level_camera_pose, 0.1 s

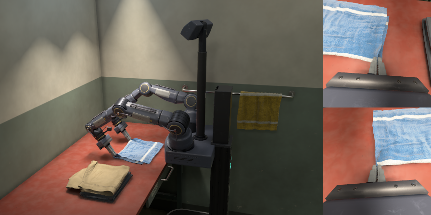R -250 920 2078, 58 80 -17, -28 0 -96, 2. L -323 917 1829, 58 79 -17, -28 0 -96, 3. Base. Camera 1768, -1 32 95, 100 2 0
R438730769558580483472500404002 L419729707558579483472500404003 B500500500

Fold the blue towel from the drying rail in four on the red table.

R435731770564574481472500404000 L417731708564575481472500404000
